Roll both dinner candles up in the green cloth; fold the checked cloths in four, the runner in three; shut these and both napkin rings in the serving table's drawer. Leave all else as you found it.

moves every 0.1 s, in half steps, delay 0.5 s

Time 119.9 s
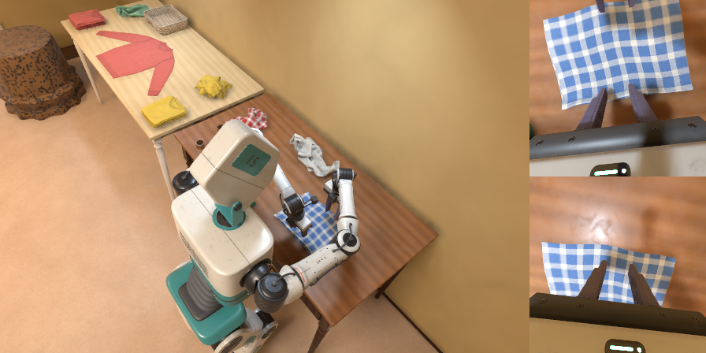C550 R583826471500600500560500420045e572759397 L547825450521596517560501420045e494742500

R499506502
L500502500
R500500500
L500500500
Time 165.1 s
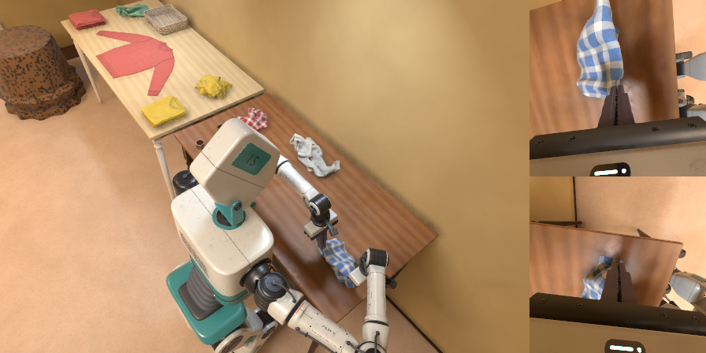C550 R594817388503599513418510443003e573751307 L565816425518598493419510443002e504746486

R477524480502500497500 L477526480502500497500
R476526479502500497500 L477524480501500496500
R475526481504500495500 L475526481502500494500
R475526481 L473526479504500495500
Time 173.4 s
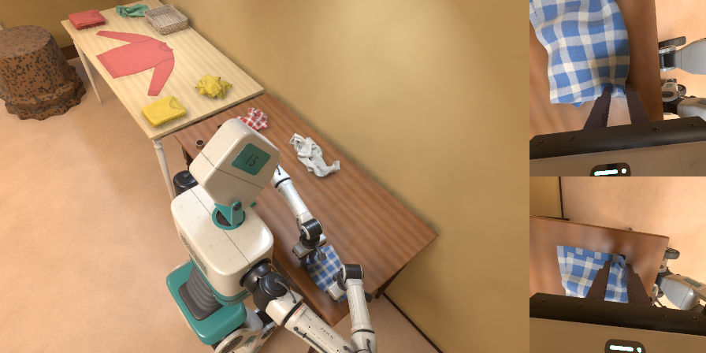C550 R578835383502599510419508441023e569753302 L553835418507600502417507445024e508753478

L507506508502500501494
R503506502 L504506505502500501494
L502508504500500500495
L502510504500500500495
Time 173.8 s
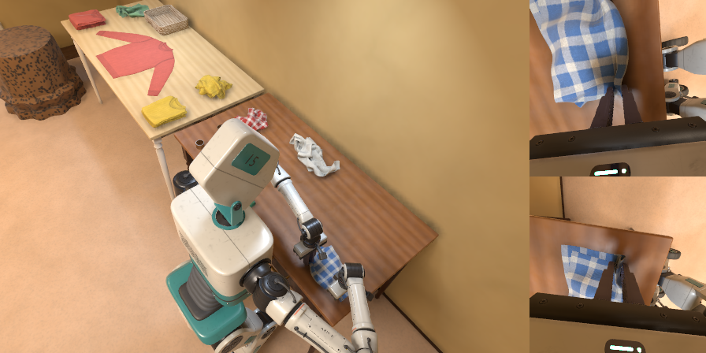C550 R579834383502599510419508441009e570754303 L554835419508600502416508445013e508753479

L502510504502500501495
R500506500
hold
hold
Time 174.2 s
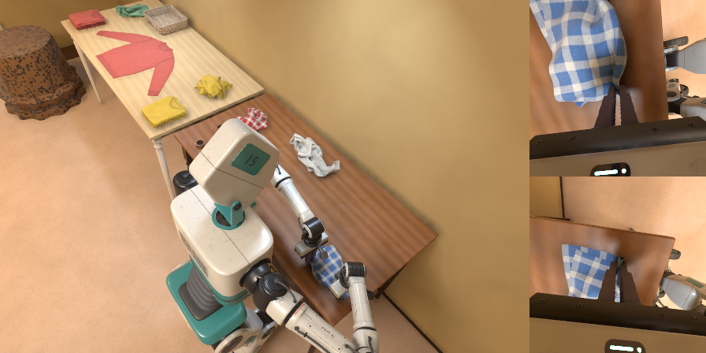C550 R580834384502599510419507441008e571754304 L555834419508600502416507446009e508752479

hold
R502486501 L500492507
R502468504499500502500 L500474510499498502500
R504458508499500502500 L499466512498500506500
R504454511499500502500 L503458512
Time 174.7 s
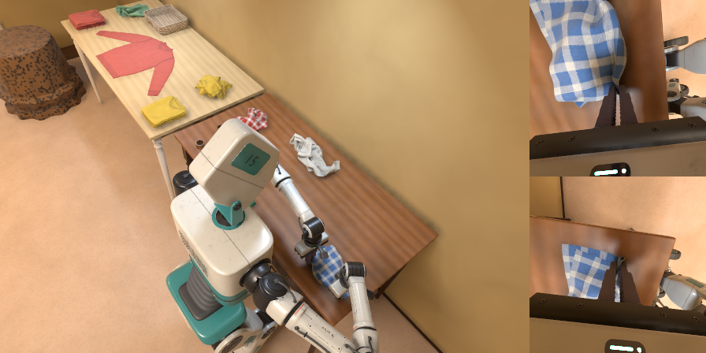C550 R580834384502599510419507441008e571754304 L555834419508600502416507446008e508752478

R506456512498500503500 L505456514499500502500
R507458513 L507456513499500502490
R509458514499500502500 L508458516
R511458516499500502500 L509458517499500502500
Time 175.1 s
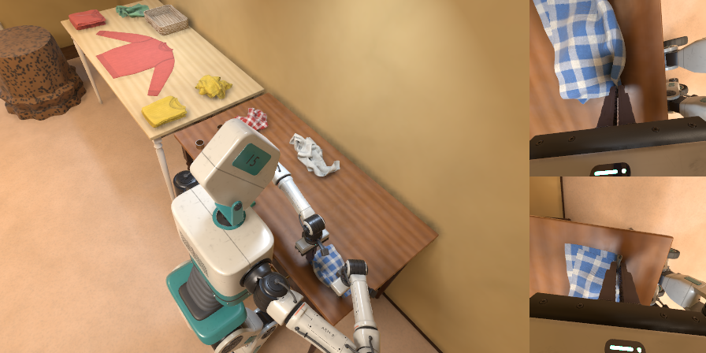C550 R581830385501600510419506441007e571753304 L555830421507600501417507445004e507751480

R512460517 L509460517499498502500
R514460518499498502500 L513460520499498502500
R517460521498498503500 L513460523
R519462525 L516460525499498502500
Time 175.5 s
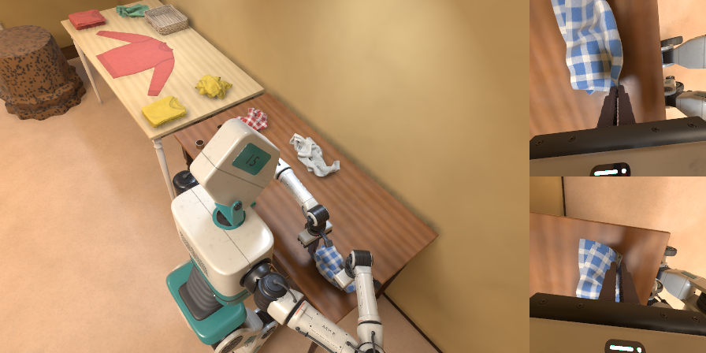C550 R582820387500600509419505441007e573752307 L556821423505600500416504446004e506746482

R521462529499498502500 L521462529
R524462531 L523462530499498502500
R527462533 L524462531
R530462536499498502500 L527462533500498500500
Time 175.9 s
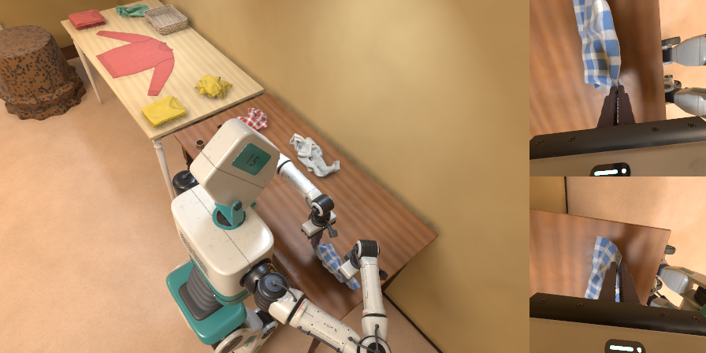C550 R585811391498600508420503440007e576751311 L559812428504600499417503445003e505742483

R532462537e518482549 L529464535500498503500e498490496
R530466536499498502500e516482545 L527468533e504488488
R519480522 L517480521
R507494508
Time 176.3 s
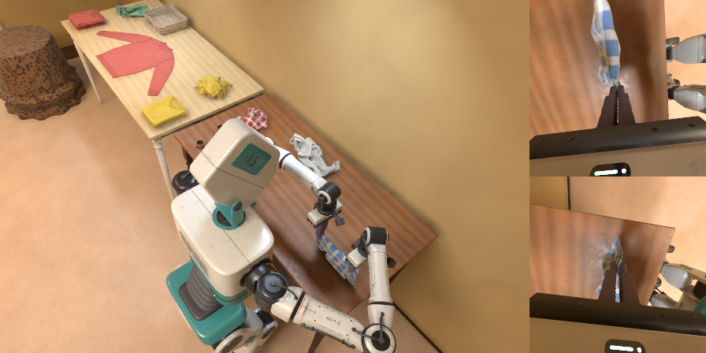C550 R590803398497600507420501440007e580750319 L563803434503600498417501444003e505739484

hold
hold
hold
hold
